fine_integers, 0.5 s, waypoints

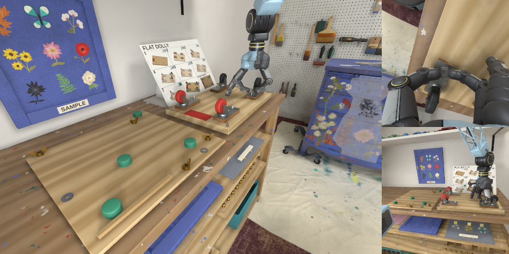R 488 -518 59, 0 -1 -100, 98 20 -1, 14, tips 0 -22 158, 30 101 174, 0 16 160, -30 101 173. Base. Camera 357 304 321, 42 -77 -48, -89 -46 -4
48763,-51849,5862,19860,24291,-173,1445,0,-2187,15810,3034,10068,17380,0,1588,16015,-3034,10070,17343,0,0,0

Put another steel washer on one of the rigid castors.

48745,-51862,4587,19864,24295,-172,0,0,-1957,15619,3034,10042,17394,0,1141,15744,-3034,10035,17361,-1,0,-1
